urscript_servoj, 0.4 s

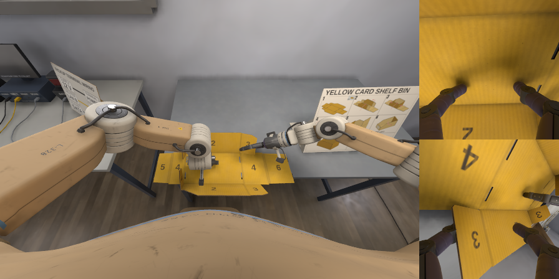R joints 48 46 -72 85 -43 9 5, 407 -176 862, 15 69 -71, -40 70 59, 71, tips 0 -44 146, 0 43 147. L joints 69 -7 -109 81 -69 -39 88, 354 25 819, 35 -1 -94, 1 100 -1, 69, tips 0 44 146, 0 -41 146. Torso joints 580. Base. Head 0 57. Camera 85 -2 1436, 54 0 -84, 0 -100 0
servoj([0.8443, 0.8096, -1.2605, 1.4855, -0.7584, 0.1537, 0.0821]) # right
rq_move(111) # right
set_thumb([0.000, -0.044, 0.146]) # right
set_index([0.000, 0.043, 0.147]) # right
servoj([1.1966, -0.1285, -1.9050, 1.4103, -1.2086, -0.6849, 1.5305]) # left
rq_move(116) # left
set_thumb([0.000, 0.044, 0.146]) # left
set_index([0.000, -0.041, 0.146]) # left
set_torso([0.580])
set_base([0.000, 0.000, 0.0000])
set_head([-0.0013, 0.9950])

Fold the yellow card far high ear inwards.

servoj([0.8356, 0.7590, -1.2377, 1.7025, -0.7687, -0.0433, 0.4853]) # right
rq_move(115) # right
set_thumb([0.000, -0.042, 0.146]) # right
servoj([1.1837, -0.1369, -1.9176, 1.3768, -1.1887, -0.6760, 1.5079]) # left
rq_move(106) # left
set_thumb([0.000, 0.041, 0.146]) # left
set_index([0.000, -0.050, 0.148]) # left
set_torso([0.579])
set_base([0.000, 0.000, 0.0001])
